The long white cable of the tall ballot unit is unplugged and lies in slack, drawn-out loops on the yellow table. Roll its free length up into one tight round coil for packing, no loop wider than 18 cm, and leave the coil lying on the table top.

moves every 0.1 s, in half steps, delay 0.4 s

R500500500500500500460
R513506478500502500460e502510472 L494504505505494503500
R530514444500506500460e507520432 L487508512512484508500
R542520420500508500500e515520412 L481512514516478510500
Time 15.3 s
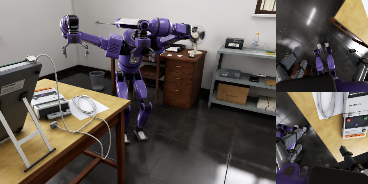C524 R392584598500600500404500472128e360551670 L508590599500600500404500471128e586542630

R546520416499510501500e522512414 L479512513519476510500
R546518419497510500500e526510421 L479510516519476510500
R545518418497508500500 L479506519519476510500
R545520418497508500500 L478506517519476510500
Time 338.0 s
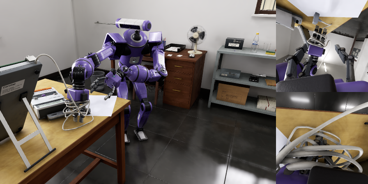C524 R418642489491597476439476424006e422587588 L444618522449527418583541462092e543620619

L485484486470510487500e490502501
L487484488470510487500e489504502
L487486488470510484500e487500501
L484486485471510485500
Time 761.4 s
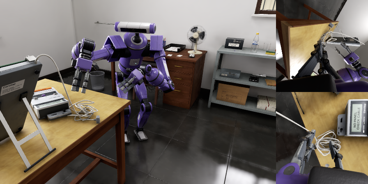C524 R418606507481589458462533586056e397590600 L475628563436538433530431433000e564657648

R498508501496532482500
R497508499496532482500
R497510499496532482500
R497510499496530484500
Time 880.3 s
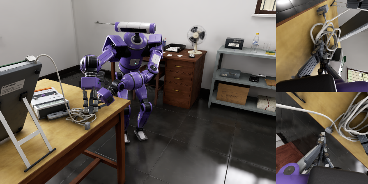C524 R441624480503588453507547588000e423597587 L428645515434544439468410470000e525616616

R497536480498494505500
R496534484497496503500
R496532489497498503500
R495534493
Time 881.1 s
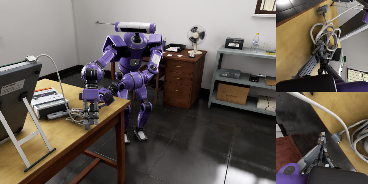C524 R442637471504584446490554583000e428601586 L428645515434544439468410470000e525616616

hold
hold
hold
hold
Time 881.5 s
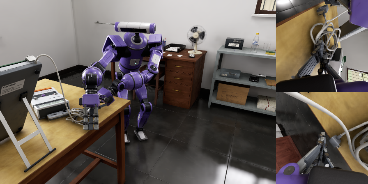C524 R441644470504584446490554583000e429603586 L428645515434544439468410470000e525616616

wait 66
R500502506504498500500
R501500515506496500500
R500500517507496502500
R498500518509498501500
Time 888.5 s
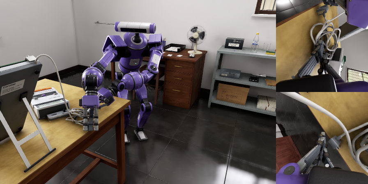C524 R441645469504584446490555583000e429603586 L428645515434544439468410470000e525616616

R502500516509498501500
R502500516509496501500
R500502517509496501500
R500502517507496502500
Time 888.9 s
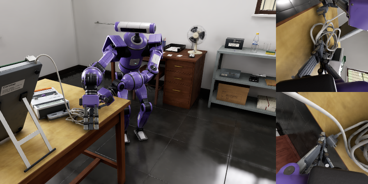C524 R441645472504586450487551585000e428603586 L428645515434544439468410470000e525616616

R502502518508492504500
R502502518510490503500
R504500518509490501500
R504500518508490504500
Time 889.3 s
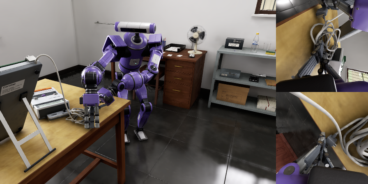C524 R441645476505589455485545588000e428603586 L428645515434544439468410470000e525616616

R504500518508490504500
R505502519508490504500
R504502518508488504500
R504502518510488503500e498490501
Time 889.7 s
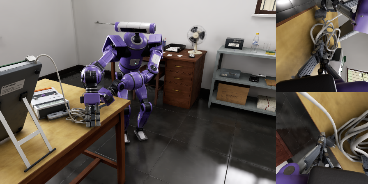C524 R442645480506592461478540589000e427602587 L428645515434544439468410470000e525616616

R502500518507486502500
R501500519507486502500
R500502517507484502500
R500504517507484502500
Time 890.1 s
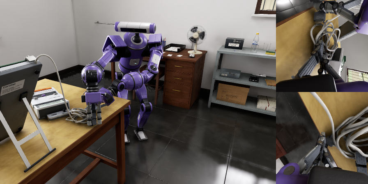C524 R443645484506594466469534589000e426603587 L428645515434544439468410470000e525616616

R498504518507484502500
R496504518507484502500
R495504517505484502500
R491504516505484502500
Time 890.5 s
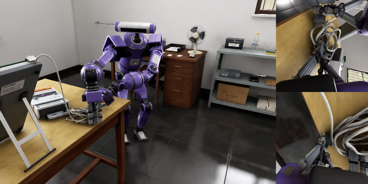C524 R443645488508596472458529586000e425601587 L428645515434544439468410470000e525616616

R488502515505486502500
R488502513505486502500
R488502515505486502500
R488502513504486500500
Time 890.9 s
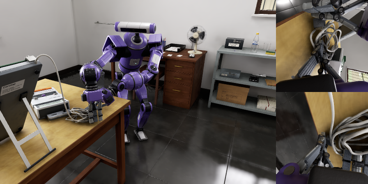C524 R443645492510597477447525581000e423601587 L428645515434544439468410470000e525616616

R490502508
R495502504
hold
hold
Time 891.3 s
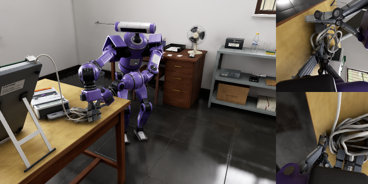C524 R441645495511598481438521575000e422601588 L428645515434544439468410470000e525616616

hold
hold
hold
hold
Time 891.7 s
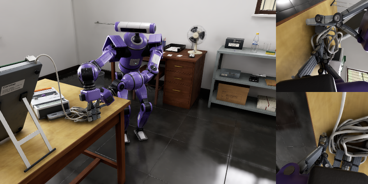C524 R440645495511598482436521574000e421601588 L428645515434544439468410470000e525616616

hold
hold
hold
hold
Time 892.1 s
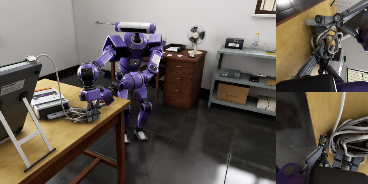C524 R440645495511598482436521574000e421601588 L428645515434544439468410470000e525616616

hold
hold
hold
hold
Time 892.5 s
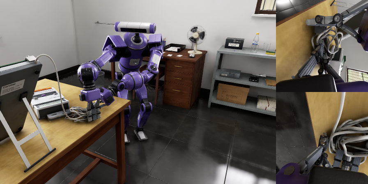C524 R440645495511598482436521574000e421601588 L428645515434544439468410470000e525616616

hold
hold
hold
hold
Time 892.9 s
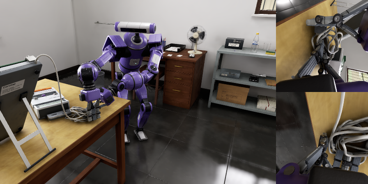C524 R440645495511598482436521574000e421601588 L428645515434544439468410470000e525616616

hold
hold
hold
hold
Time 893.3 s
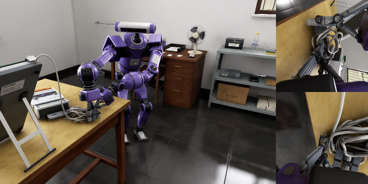C524 R440645495511598482436521574000e421601588 L428645515434544439468410470000e525616616

hold
hold
hold
hold
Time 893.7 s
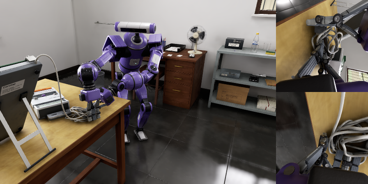C524 R440645495511598482436521574000e421601588 L428645515434544439468410470000e525616616

hold
hold
hold
hold
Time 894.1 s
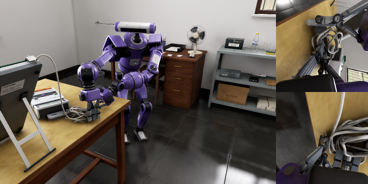C524 R440645495511598482436521574000e421601588 L428645515434544439468410470000e525616616

hold
hold
hold
hold
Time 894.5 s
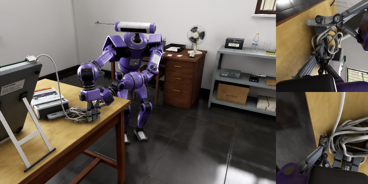C524 R440645495511598482436521574000e421601588 L428645515434544439468410470000e525616616

hold
hold
hold
hold
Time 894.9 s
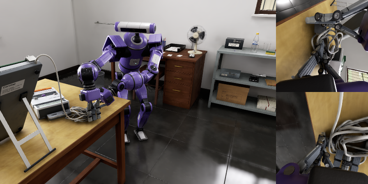C524 R440645495511598482436521574000e421601588 L428645515434544439468410470000e525616616

hold
hold
hold
hold
hold
